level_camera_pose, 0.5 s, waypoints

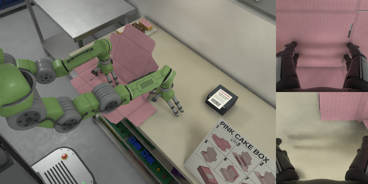R 171 1062 749, 10 99 10, -69 0 73, 126, tips 19 -101 127, 18 103 129, -18 101 129, -18 -103 129. L -158 1063 908, 0 100 0, -69 0 72, 126, tips 19 73 146, 18 -74 146, -18 -75 146, -18 74 146. Base. Camera 1958, 2 79 61, 100 -2 0
R543766437510599510431500573126t500500500i500500500m500500500r500500500 L461766477500600500431500572126t500500500i500500500m500500500r500500500 B500500500

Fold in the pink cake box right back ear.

R536761433503600503430500571126m500502498 L460769477500600500431500572116t499485505i500519506m500505502r500498501
